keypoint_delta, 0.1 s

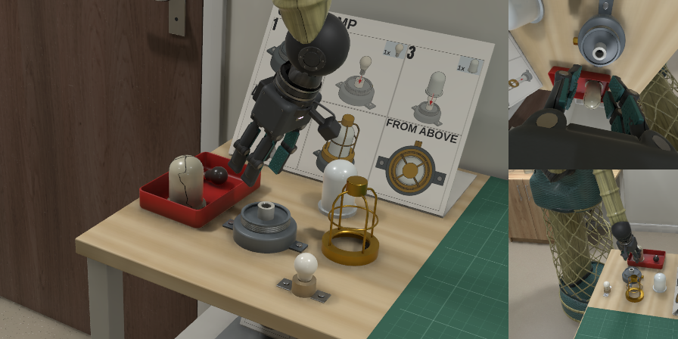R 31 553 1158, -30 91 28, -67 1 -74, 50. Camera 678, 2 44 90, 100 -5 0

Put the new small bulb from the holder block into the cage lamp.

R509501465527512477524512480
